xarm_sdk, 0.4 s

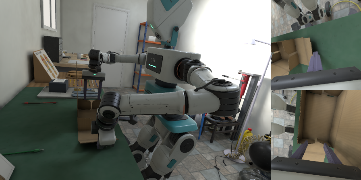R 467 -107 82, 3 0 -100, 100 2 3, 70. L 457 288 25, 1 -49 -87, -2 87 -49, 0. Base. Camera 539 823 422, -34 -90 -27, -94 32 12
right.set_servo_cartesian([466.7, -106.7, 81.9, 178.4, 0.2, 91.4])
right.set_gripper_position(464)
left.set_servo_cartesian([456.9, 287.6, 25.4, -150.5, 0.1, -178.7])
left.set_gripper_position(0)
base.move(0.0, 0.0, 0.0)

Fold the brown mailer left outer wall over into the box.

right.set_servo_cartesian([466.3, -106.7, 73.6, 178.5, 0.1, 91.3])
right.set_gripper_position(466)
left.set_servo_cartesian([457.9, 259.2, 33.3, -147.8, -0.2, -178.7])
base.move(0.0, -0.2, 0.0)
